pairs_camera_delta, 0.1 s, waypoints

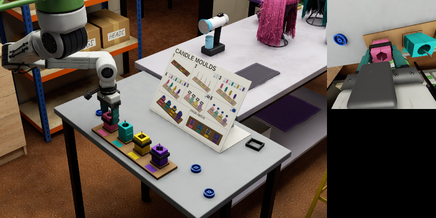R -216 34 1819, 0 84 54, 67 40 -62, 58. Base. Camera 1944, 0 -84 -54

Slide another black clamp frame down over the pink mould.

position x=+0 y=+0 z=+0 grip=+15 | base forward=+0 left=+0 turn_left=+0.0
